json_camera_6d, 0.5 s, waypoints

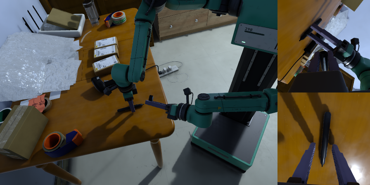R -32 65 872, 15 62 77, -19 -75 64, 38. L 48 44 784, -82 -20 53, -54 -4 -84, 17. Camera 729, -17 -61 -77
{"right": {"position": [-0.032, 0.065, 0.872], "rotation": [-0.970, 0.242, 0.000, -0.187, -0.748, 0.637], "gripper": 0.038}, "left": {"position": [0.048, 0.044, 0.784], "rotation": [-0.188, 0.979, 0.074, -0.538, -0.040, -0.842], "gripper": 0.017}}

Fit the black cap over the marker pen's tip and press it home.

{"right": {"position": [-0.032, 0.069, 0.879], "rotation": [-0.970, 0.242, 0.000, -0.187, -0.748, 0.637], "gripper": 0.038}, "left": {"position": [0.048, 0.044, 0.785], "rotation": [-0.184, 0.980, 0.081, -0.544, -0.033, -0.839], "gripper": 0.000}}
